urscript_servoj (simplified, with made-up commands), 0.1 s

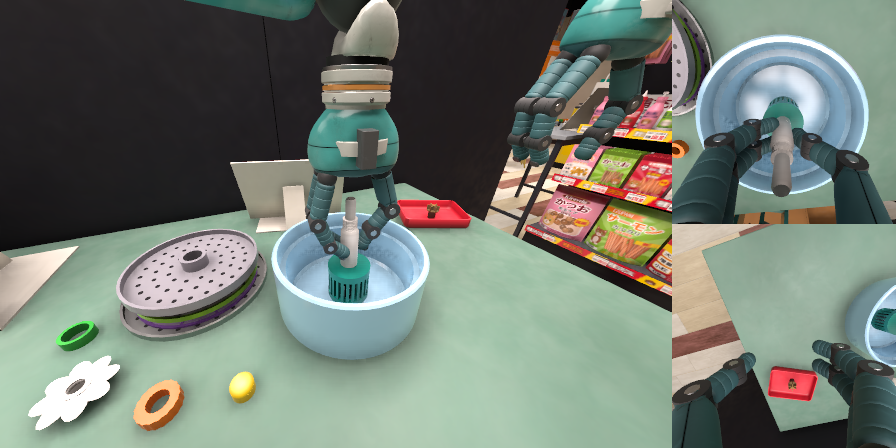R joints 72 87 -49 115 96 -92 -43, 418 -331 195, 0 0 -100, 0 100 0, 62, tips 0 -40 146, 12 39 147, -12 39 147. L joints 98 22 -79 88 -95 84 0, 417 -77 94, 0 -1 -100, 6 -100 1, 11, tips 0 15 144, 12 -13 146, -12 -13 146. Torso joints 460. Base. Head -11 30. Camera 196 -17 251, 85 -16 -50, -19 -98 0
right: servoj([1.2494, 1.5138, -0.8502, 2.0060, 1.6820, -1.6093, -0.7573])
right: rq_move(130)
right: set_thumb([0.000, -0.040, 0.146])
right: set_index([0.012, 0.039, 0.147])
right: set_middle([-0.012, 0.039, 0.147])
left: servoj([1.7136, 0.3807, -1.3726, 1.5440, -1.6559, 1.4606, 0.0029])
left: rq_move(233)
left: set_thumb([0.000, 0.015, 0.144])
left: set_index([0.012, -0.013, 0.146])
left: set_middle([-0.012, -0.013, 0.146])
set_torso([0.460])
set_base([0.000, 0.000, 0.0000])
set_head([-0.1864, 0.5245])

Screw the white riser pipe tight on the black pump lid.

right: rq_move(128)
right: set_middle([-0.012, 0.040, 0.147])
left: servoj([1.7225, 0.3830, -1.3841, 1.5449, -1.6425, 1.4505, -0.4979])
left: rq_move(255)
left: set_thumb([0.000, -0.009, 0.132])
left: set_index([0.012, 0.005, 0.138])
left: set_middle([-0.012, 0.005, 0.138])
set_head([-0.1840, 0.5237])
